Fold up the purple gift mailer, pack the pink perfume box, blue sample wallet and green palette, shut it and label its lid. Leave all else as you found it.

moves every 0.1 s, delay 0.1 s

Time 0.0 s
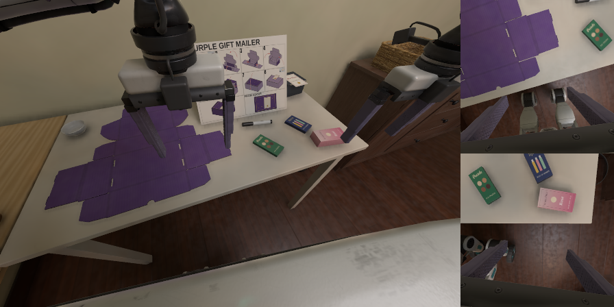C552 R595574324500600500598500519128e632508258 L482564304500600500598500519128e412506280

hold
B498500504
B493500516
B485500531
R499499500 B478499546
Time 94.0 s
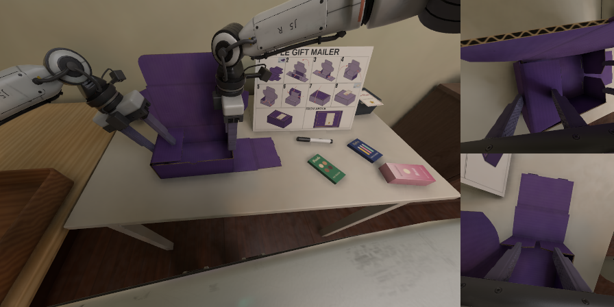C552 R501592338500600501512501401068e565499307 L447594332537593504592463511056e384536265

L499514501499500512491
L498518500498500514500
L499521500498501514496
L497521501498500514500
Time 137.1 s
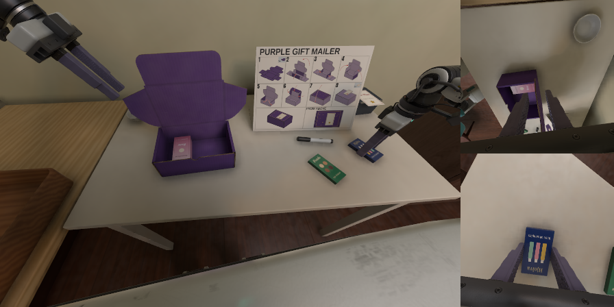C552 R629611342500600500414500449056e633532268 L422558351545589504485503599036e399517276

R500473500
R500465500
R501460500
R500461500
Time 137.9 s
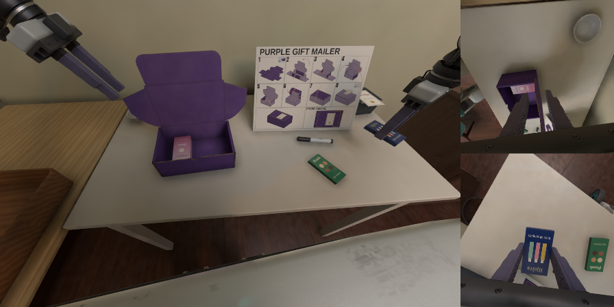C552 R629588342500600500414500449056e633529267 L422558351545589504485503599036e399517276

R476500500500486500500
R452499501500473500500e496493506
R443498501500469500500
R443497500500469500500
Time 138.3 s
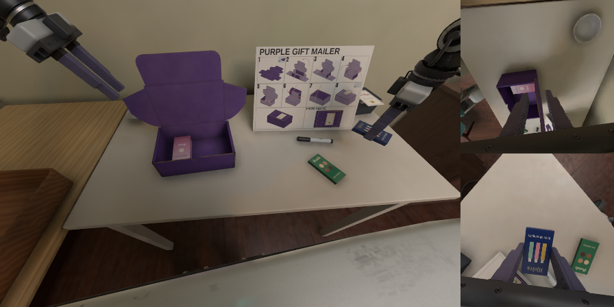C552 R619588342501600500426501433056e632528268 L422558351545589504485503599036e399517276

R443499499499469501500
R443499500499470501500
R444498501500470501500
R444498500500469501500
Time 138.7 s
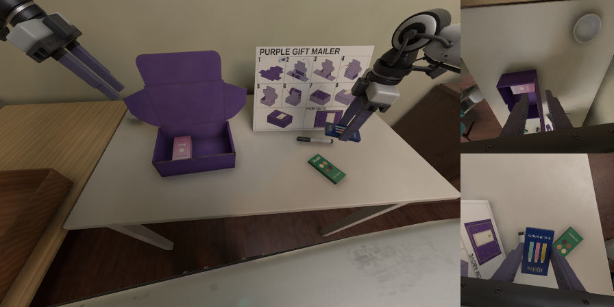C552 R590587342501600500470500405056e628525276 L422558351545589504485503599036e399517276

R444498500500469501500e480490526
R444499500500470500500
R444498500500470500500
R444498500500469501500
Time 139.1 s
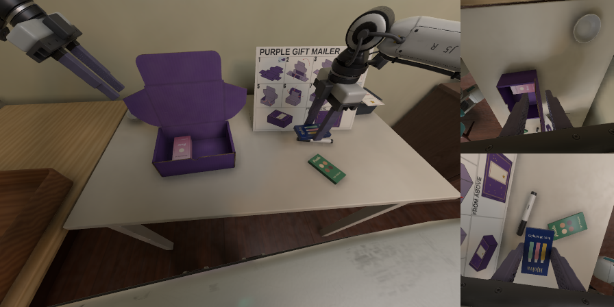C552 R566587342501600500517500402056e620521287 L422558351545589504485503599036e399517276

R444498501500469501500
R444498501500470501500e465492526
R444499500500470500500
R445498500500470500500
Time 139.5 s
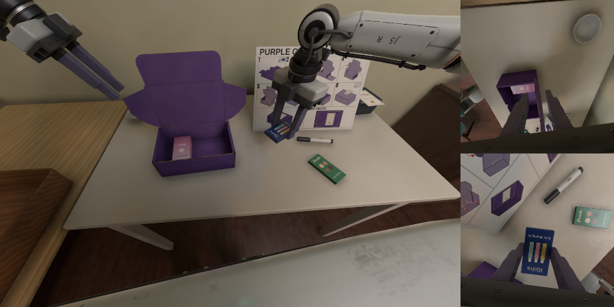C552 R541586342501600500561500420056e605519300 L422558351545589504485503599036e399517276

R444498500500469501500
R444498501500469501500
R445499500500469500500
R444498500500470501500e451498512
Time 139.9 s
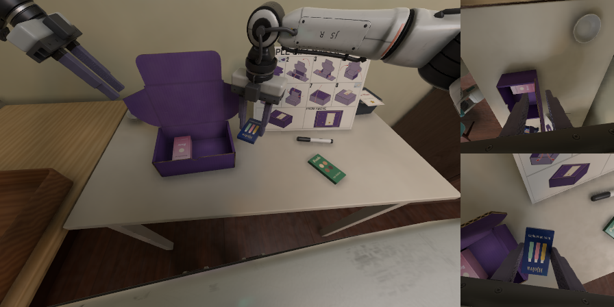C552 R519585342501600500588499452056e586518309 L422558351545589504485503599036e399517276

R444499501500470501500
R446500501501470501500
R455509500501475500500
R466520501501481500500
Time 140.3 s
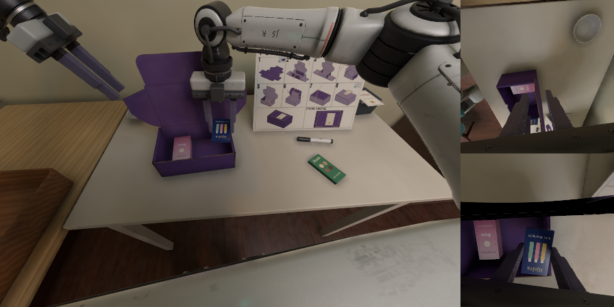C552 R492585342501600500600499501056e563518313 L422558351545589504485503599036e399517276

R481536501500489501500
R494545501500496501500
R500544500
R500537500
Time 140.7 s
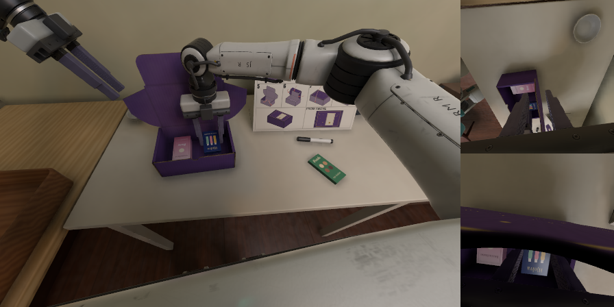C552 R485599342501600500599499515056e554526314 L422558351545589504485503599036e399517276

R500524500
R501513500500500500514
R501505500
hold
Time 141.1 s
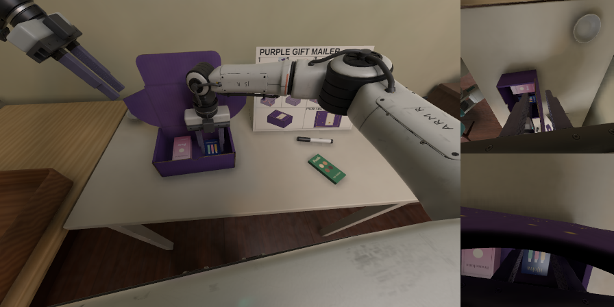C552 R485611342500600500599500516056e553532314 L422558351545589504485503599036e399517276

hold
hold
hold
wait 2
R500475501
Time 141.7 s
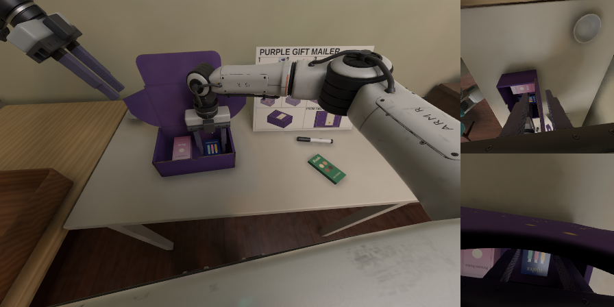C552 R485611342500600500599500516070e553532314 L422558351545589504485503599036e399517276

R501452500501501500500
R505447498500504500500
R511455497500509500506
R523467496500518500500e523478498
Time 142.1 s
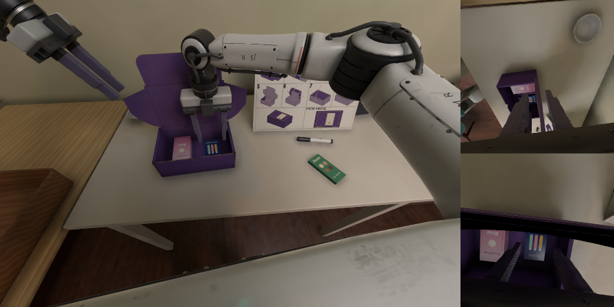C552 R486595342500600501599500513070e555524314 L422558351545589504485503599036e399517276

R534479493499526500500e534483497
R544491491499534500500
R551499490500540500500
R554502489500542500500
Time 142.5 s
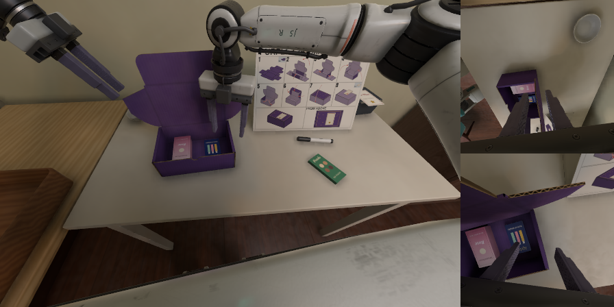C552 R502585339500600501595501467076e570517312 L422558351545589504485503599036e399517276

R555502489499542499500
R555502489499542499500
R555502489499543500500e548498477
R554502489499543500500
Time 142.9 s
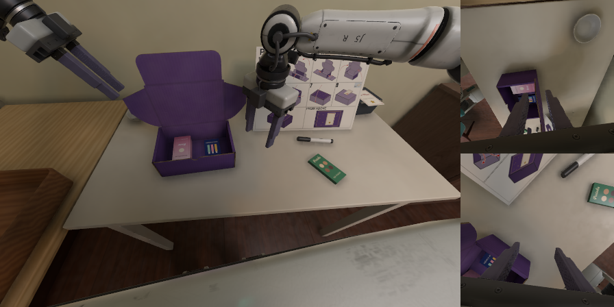C552 R524585334500600501563501422076e593516306 L422558351545589504485503599036e399517276

R554502489499542499500
R554502489500542499500
R554501489500543499500
R554501489499543500500
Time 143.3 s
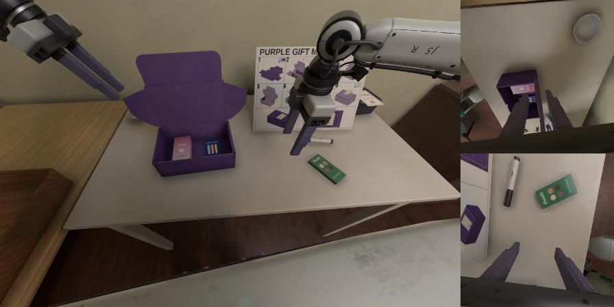C552 R551586329500600501494501400076e614518293 L422558351545589504485503599036e399517276

R554502489499542500500
R554502489500542499500
R552504490500540499500
R539517493500530499500
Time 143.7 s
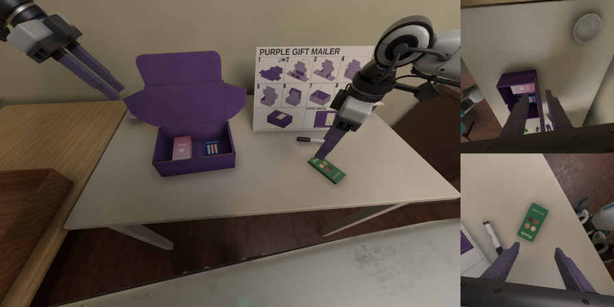C552 R574587324500600501435500424076e629524275 L422558351545589504485503599036e399517276

R524528495499519499500
R511521497500509499500
hold
R500501500
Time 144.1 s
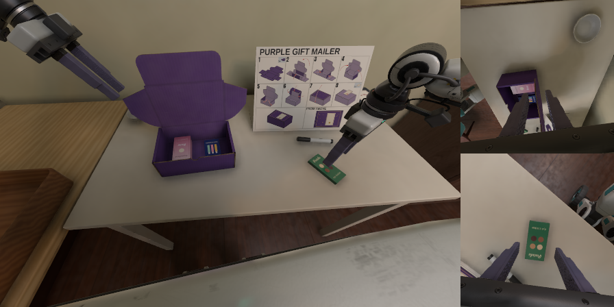C552 R584596322500600500418500443076e634530266 L422558351545589504485503599036e399517276

hold
hold
hold
R501515499
R502531499
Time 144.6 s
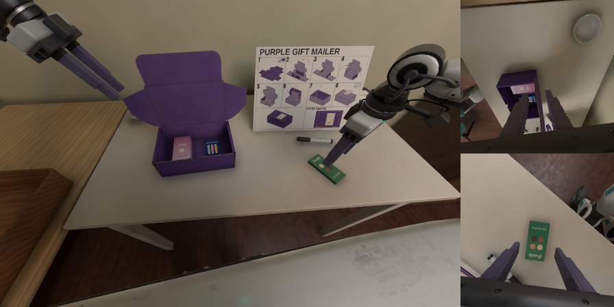C552 R584596322501600501418501443076e634530266 L422558351545589504485503599036e399517276

R502533499
R501526500
R500519500
R500512500
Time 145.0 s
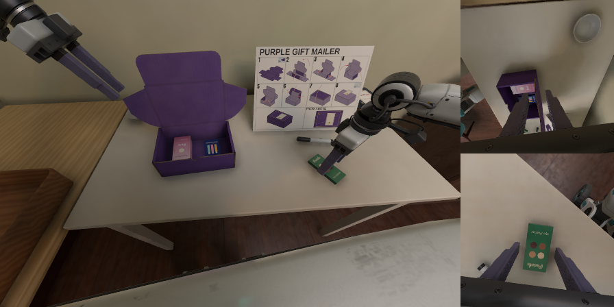C552 R585609322501600500418501443076e634532266 L422558351545589504485503599036e399517276

R500506500
hold
hold
R500499500500500500495
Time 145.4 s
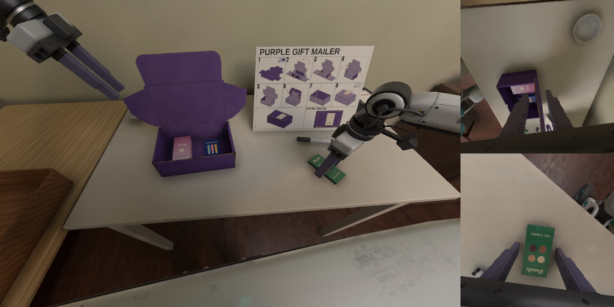C552 R585612322501600501418501443076e634532266 L422558351545589504485503599036e399517276

hold
hold
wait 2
R500500500500500500495
hold
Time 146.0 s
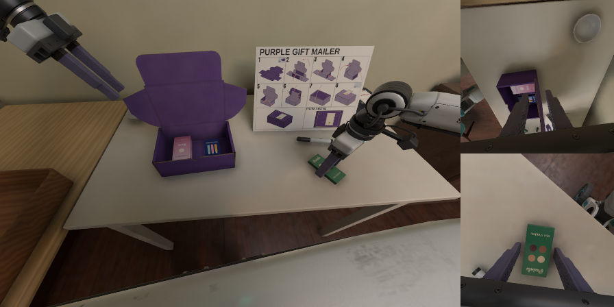C552 R585612322501600501418501443071e634532266 L422558351545589504485503599036e399517276

R500500500500500500495
hold
R500500500500500500495
hold
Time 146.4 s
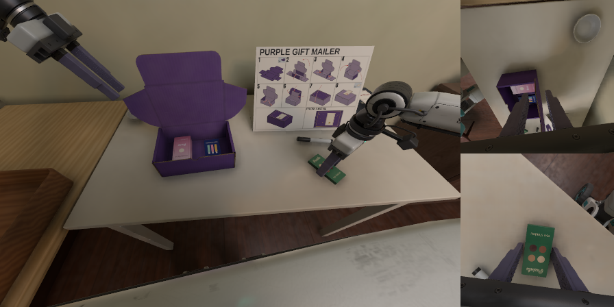C552 R585612322501600501418501443061e634532266 L422558351545589504485503599036e399517276

R500500500500500500495
hold
R500500500500500500495
hold
R500499500
R500496500
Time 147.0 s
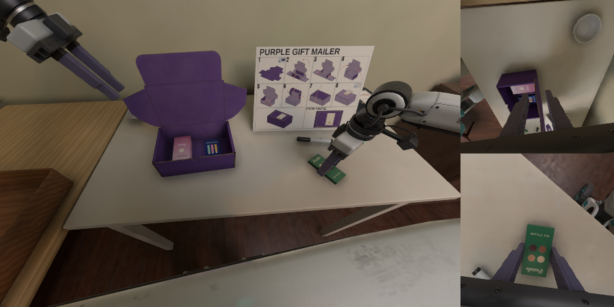C552 R585612322501600501418501443054e634532266 L422558351545589504485503599036e399517276

R500489500
R500482500
R500473500
R500465500
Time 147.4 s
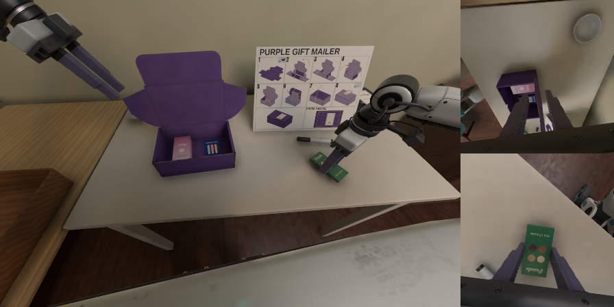C552 R585607322501600501418501443054e634532265 L422558351545589504485503599036e399517276

R500460500499500500500e499491500
R500461500
R500476500
R500493500
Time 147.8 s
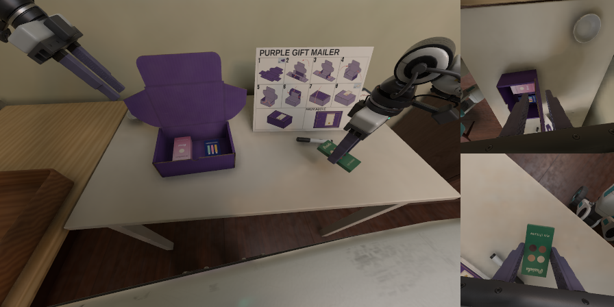C552 R585591322500600500418500443054e634529265 L422559351545589504485503599036e398518276

hold
hold
R478499505500483500500
R456498509500466500500e483485533
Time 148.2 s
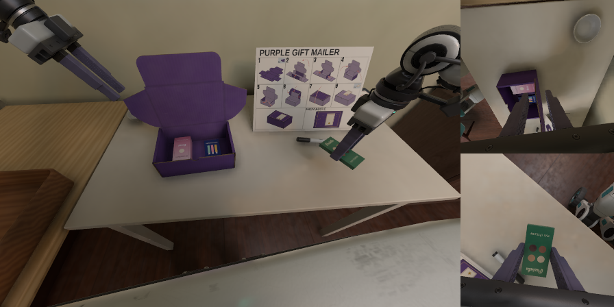C552 R585589322500600500418500443054e634529266 L422559351545589504485503599036e398518276

R447498511500460500500e476482540
R448497511500460501500e474485538
R449497510500461501500e470485537
R449498510500461501500
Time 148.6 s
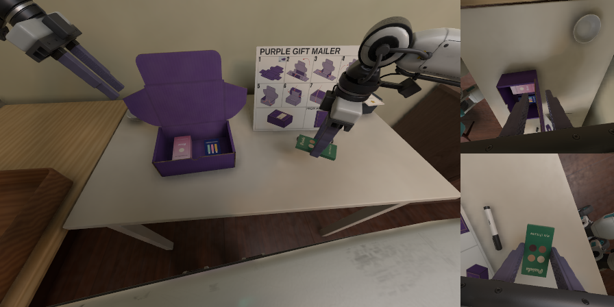C552 R564588326501600500461500408054e624521282 L422558351545589504485503599036e399517276

R449498511500460501500
R448498510500460501500
R449497510500461500500
R449497511501461500500
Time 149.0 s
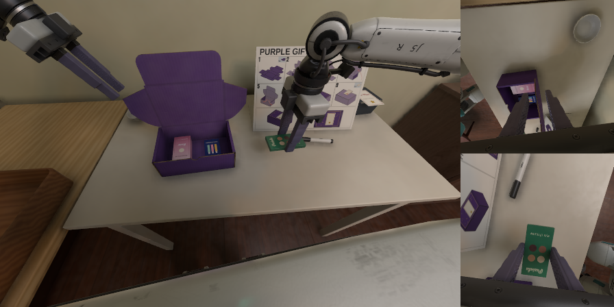C552 R541587331501600500521499402054e608517297 L422558351545589504485503599036e399517276

R449498511500460501500e457496522
R449498511500460501500
R449498510500460501500
R449498510501460501500
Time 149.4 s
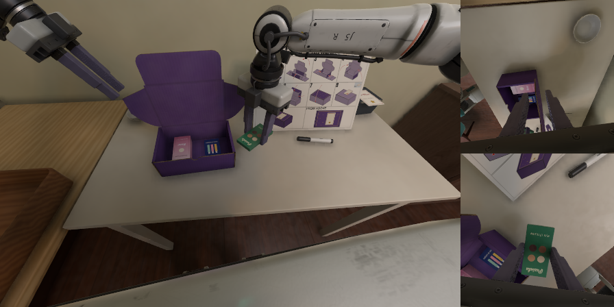C552 R518586335501600499573499432054e587516308 L422558351545589504485503599036e399517276

R449497511501461501500
R450498511500461500500
R455504509500465500500
R463513507501471501500
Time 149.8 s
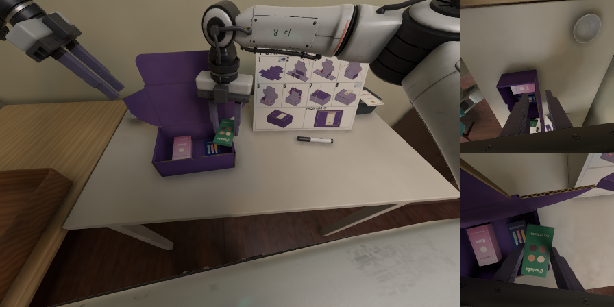C552 R495585340501600499599499486054e565518313 L422558351545589504485503599036e399517276

R478528506501482501500
R492541503501493501500
R499542501
R501534500
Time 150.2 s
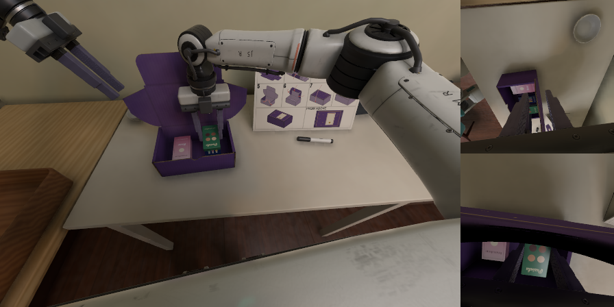C552 R485594342501600500599499515054e554525314 L422558351545589504485503599036e399517276

R501523500500500500500
R500513500500500500513
R500505500
hold
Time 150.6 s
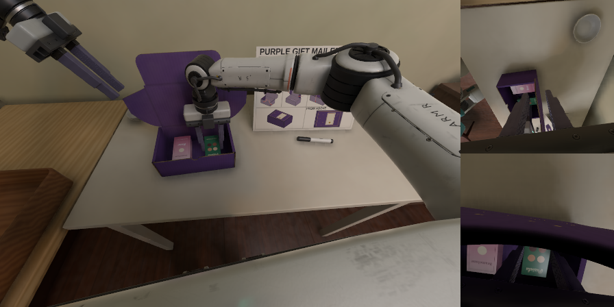C552 R485607342500600500599500515054e554530314 L422558351545589504485503599036e399517276

hold
hold
hold
R500475500e501483499
R501451500500500500469
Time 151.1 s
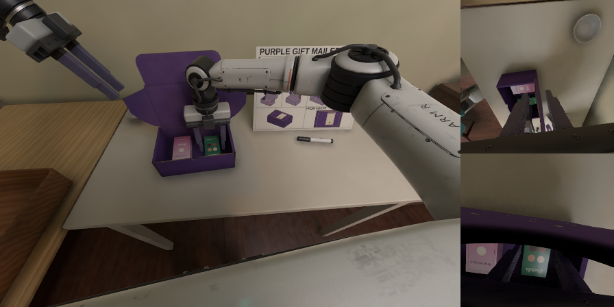C552 R485608342500600500599500515067e554531314 L422558351545589504485503599036e399517276

R504442500499503500500
R508445500497508501500
R515447501496515503500
R522448500494521504500
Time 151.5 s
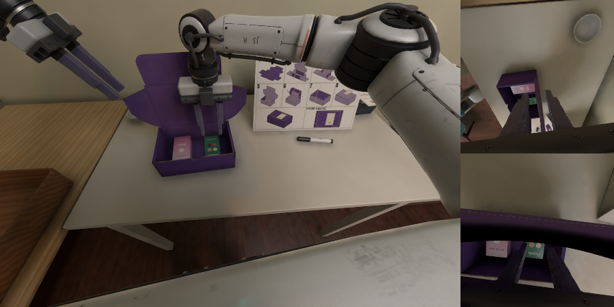C552 R486585342499600499600501509036e556519313 L422558351545589504485503599036e399517276

R526449499493525505500
R527451500492527505500
R526455502492527505500
R525460505492528505500
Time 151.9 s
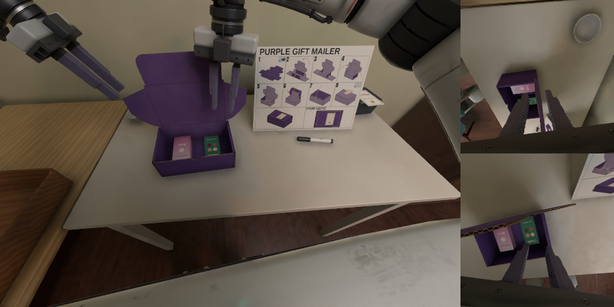C552 R497562342489599491596508473036e568511311 L422558351545589504485503599036e399517276

R524471511491531505500
R522484518490533506500e520497495
R519501527490535507500
R517513534490538507500
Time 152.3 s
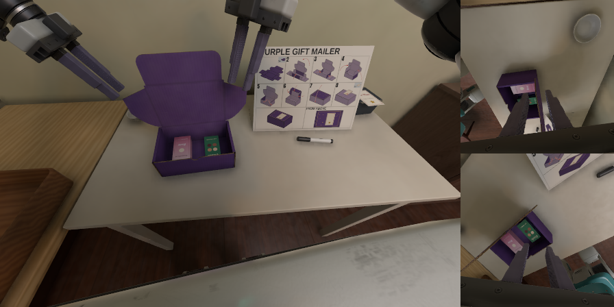C552 R508549347475596486572509431036e578507309 L422558351545589504485503599036e399517276

R516521539489539507500
R515523538490537507500
R510515524494523505500
R503505508
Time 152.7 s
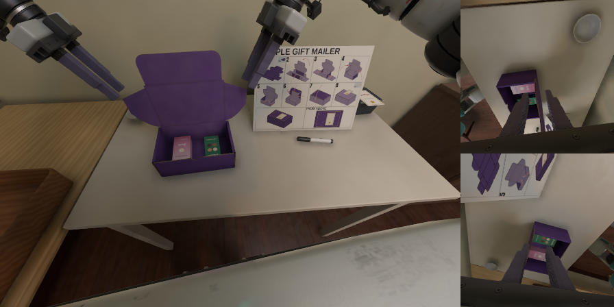C552 R515557363458590490522500402036e584514309 L422558351545589504485503599036e399517276

hold
hold
R493513498 L506513499501499500500
R487526497 L511525497502499500500
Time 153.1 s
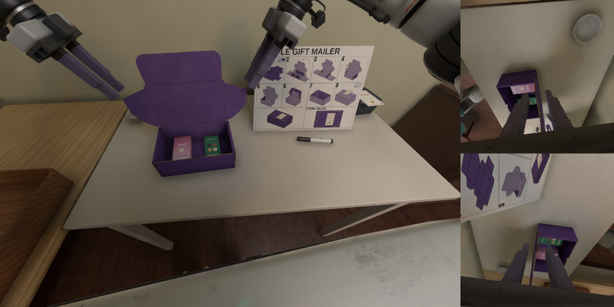C552 R516558365455589492515499401036e585515309 L422558351545589504485503599036e399517276

R485529496 L512528497502499499500
R488524497501500500464 L512523500501500499464
R493514499 L508513500500500500500
L503504500
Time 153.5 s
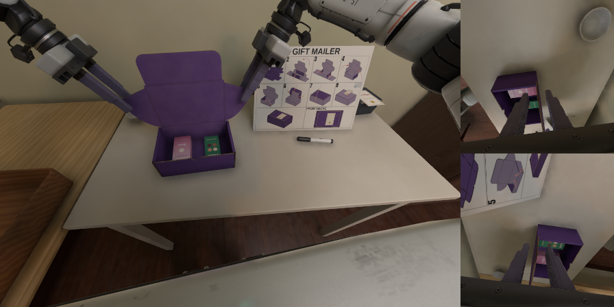C552 R510569363456589492516499401036e586520310 L427569350545589507484501599036e392523272

hold
hold
hold
hold
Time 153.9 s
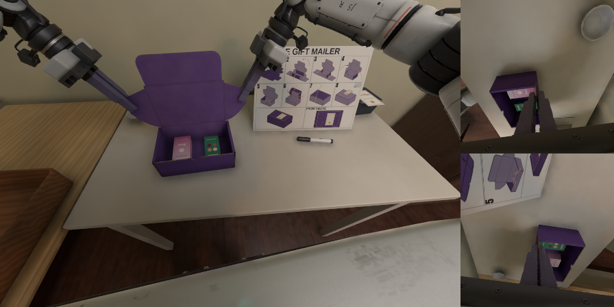C552 R509570363456589493516499401002e585521310 L428570350545589507484501599003e392524272

hold
R500500499500502500500 L500500499500498500500
R500500494500513500500 L502500494500487500500
R500500488500526500500e531488485 L504500488500474500500
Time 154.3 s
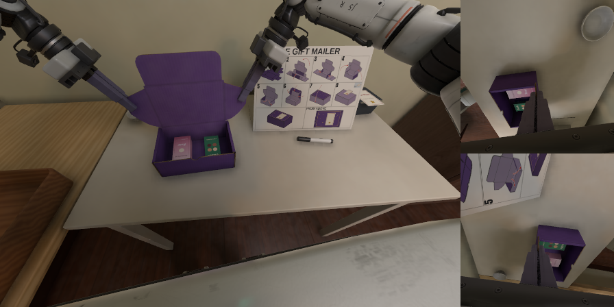C552 R509570363455589494512499401002e586521310 L428570350544589509480501598002e391524271

R498500483501535500500e532480481 L507500485500466500500e469492463
R496500482500539499500 L510500485499462500500e477486466
R493500482499539499500 L513500486499460500500
R491500484499539499500 L515499487499461500500
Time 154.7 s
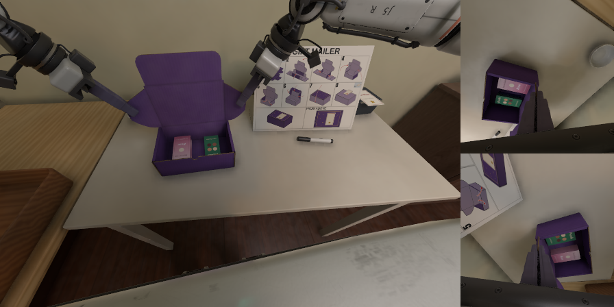C552 R508570356459589519459500409002e598513303 L431570344533589531433500574002e379521256

R489500485499539499500 L516499489498462500500
R486500488499539499500 L517500492498461500500
R484500490500539499500 L518500495499461500500
R483500492500541499500e449473506 L519500497499459500500
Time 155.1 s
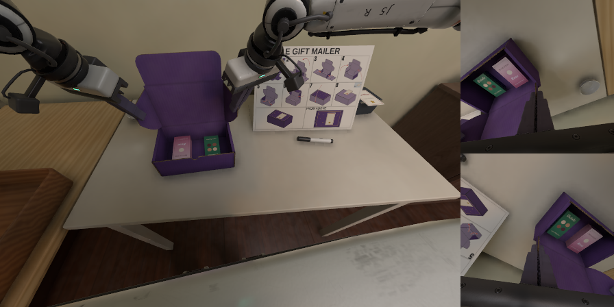C552 R503570350476589538415500448002e593503302 L438570339510589544403500522002e379515254

R481500495500544499500e436477506 L521500501499456500500
R485500498500533499500e449487503 L516500502500467500500
R500500500500501500500e498499500 L501500500500499499500
R513500501500473500500 L488500498500527499500
